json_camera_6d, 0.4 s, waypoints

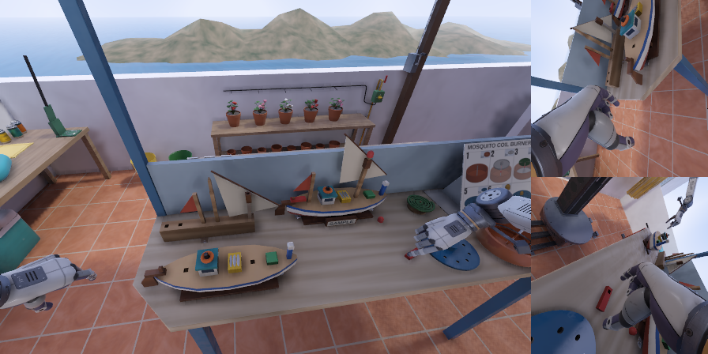R 493 222 671, -16 55 82, -90 27 -35, 59, tips 15 -4 124, 15 98 125, 7 44 74, -10 40 66, -22 39 59. L -445 259 486, -25 60 76, -67 46 -59, 46, tips 15 -5 125, 15 -89 125, 7 -43 74, -10 -40 66, -21 -39 60. Base. Camera 641, 0 -79 -61
{"right": {"position": [0.493, 0.222, 0.671], "rotation": [0.416, 0.789, -0.453, -0.896, 0.270, -0.353], "gripper": 0.059, "thumb": [0.015, -0.004, 0.124], "index": [0.015, 0.098, 0.125], "middle": [0.007, 0.044, 0.074], "ring": [-0.010, 0.040, 0.066], "little": [-0.022, 0.039, 0.059]}, "left": {"position": [-0.445, 0.259, 0.486], "rotation": [0.699, 0.655, -0.288, -0.669, 0.455, -0.588], "gripper": 0.046, "thumb": [0.015, -0.005, 0.125], "index": [0.015, -0.089, 0.125], "middle": [0.007, -0.043, 0.074], "ring": [-0.010, -0.040, 0.066], "little": [-0.021, -0.039, 0.060]}, "base": [0.000, 0.000, 0.000]}

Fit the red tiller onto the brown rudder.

{"right": {"position": [0.490, 0.247, 0.698], "rotation": [0.419, 0.786, -0.455, -0.896, 0.276, -0.348], "gripper": 0.045, "thumb": [0.015, 0.007, 0.124], "index": [0.015, 0.085, 0.125], "middle": [0.007, 0.044, 0.074], "ring": [-0.010, 0.041, 0.066], "little": [-0.021, 0.039, 0.058]}, "left": {"position": [-0.445, 0.259, 0.486], "rotation": [0.698, 0.655, -0.288, -0.669, 0.455, -0.588], "gripper": 0.046, "thumb": [0.015, -0.005, 0.125], "index": [0.015, -0.089, 0.125], "middle": [0.007, -0.043, 0.074], "ring": [-0.010, -0.040, 0.065], "little": [-0.021, -0.039, 0.060]}, "base": [0.000, 0.000, 0.000]}
